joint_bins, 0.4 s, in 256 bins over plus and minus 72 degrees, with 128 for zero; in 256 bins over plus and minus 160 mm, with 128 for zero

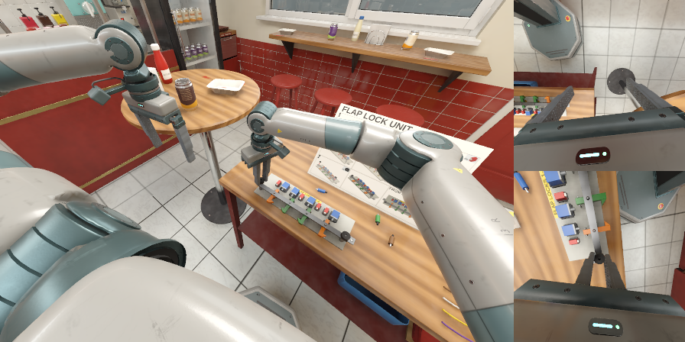R joints 86 -12 -91 83 -94 89 -146, 490 221 68, 0 0 -100, -88 48 0, 24. L joints 12 101 5 134 110 -94 45, 348 449 230, 0 0 -100, 0 100 0, 128. Torso joints 709. Base. Camera 124 41 572, 59 32 -75, 48 -88 0

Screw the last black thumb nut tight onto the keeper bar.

128 128 128 128 128 128 128 2 128 128 128 128 128 128 128 255 128 128 128 128
